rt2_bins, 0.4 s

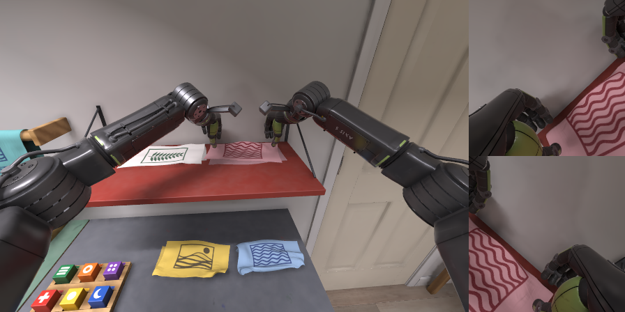R 694 -176 392, 26 5 -97, 95 16 26, 30, tips 15 24 124, 21 69 125, 4 69 126, -13 70 121, -28 72 109. L 699 14 392, 27 -6 -96, -94 21 -28, 30, tips 15 -24 124, 21 -69 125, 4 -70 125, -12 -70 122, -27 -72 109. Base. Head -4 28. Camera 117 -8 641, 88 -6 -47, -7 -100 0

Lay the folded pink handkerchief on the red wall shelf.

0 113 130 138 127 135 126 176 128 128 128 128 128 128 128 128 128 128 128 128 128 128 128 118 133 140 131 134 128 175 128 128 128 128 128 128 128 128 128 128 128 128 128 128 128 128 128 128 128 128
